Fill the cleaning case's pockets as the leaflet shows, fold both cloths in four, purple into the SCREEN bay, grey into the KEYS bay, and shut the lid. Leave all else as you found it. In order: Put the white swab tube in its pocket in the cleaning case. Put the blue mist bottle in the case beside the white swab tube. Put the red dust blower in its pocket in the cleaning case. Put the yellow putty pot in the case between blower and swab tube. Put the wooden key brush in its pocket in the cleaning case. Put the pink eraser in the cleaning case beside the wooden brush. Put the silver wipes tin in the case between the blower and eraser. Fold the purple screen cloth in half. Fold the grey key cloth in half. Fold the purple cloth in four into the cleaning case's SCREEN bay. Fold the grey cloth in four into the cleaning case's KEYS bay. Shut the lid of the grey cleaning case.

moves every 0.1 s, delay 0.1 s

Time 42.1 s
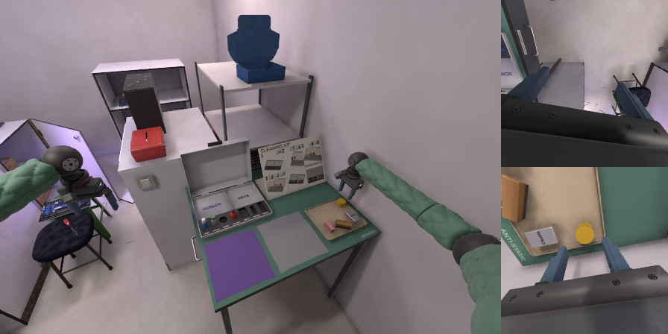C538 R627692444500600500460500592057e653623319 L366639371500600500402500482110e318600254 E490537

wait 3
R499498498
hold
R499498499
hold
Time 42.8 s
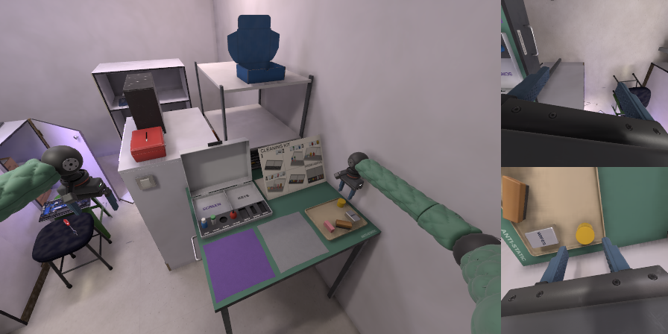C538 R627691443500600500460500592057e653623319 L366640371500600500402500482110e318600254 E490537

hold
R500508499
R501518499
R501526499
R502528500
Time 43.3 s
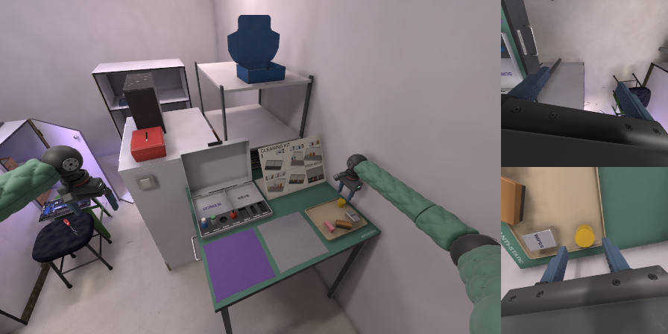C538 R627696444500600500460500592057e652625319 L366640371500600500402500482110e318600254 E490537

R500526499
R500519498
R500509498
hold
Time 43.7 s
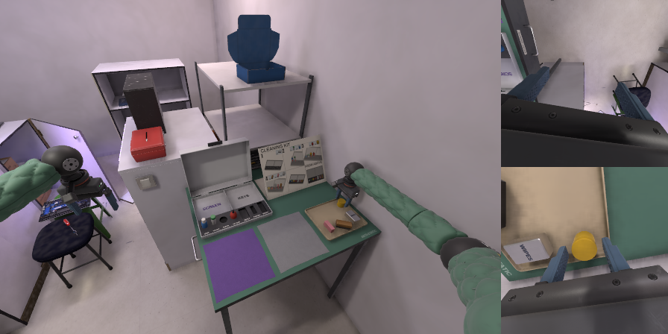C538 R627707444500600500460500592057e648629320 L366640370500600500402500482110e318600254 E490537

R500498499
R500498499500500500479
hold
R500498499
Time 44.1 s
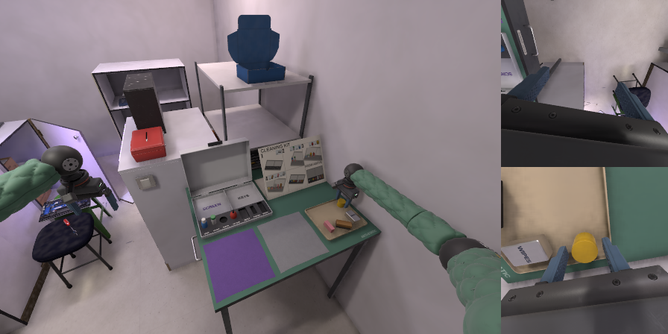C538 R627708444500600500460500592057e648629320 L366639371500600500402500482110e318600254 E490537

hold
R500496499500500500495
R500488499
R500478499
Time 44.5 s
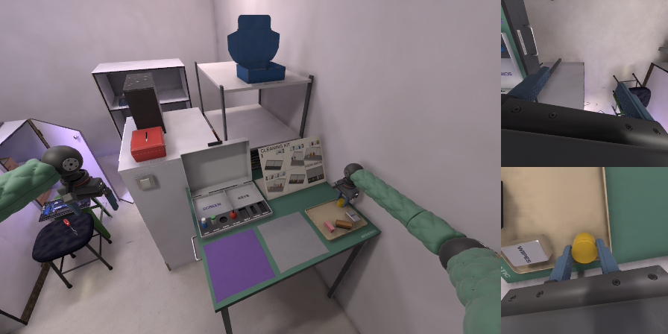C538 R627708444500600500460500592038e648629320 L366640371500600500402500482110e318600254 E490537

R499465498e504488506
R496456497
R483457496
R468467493
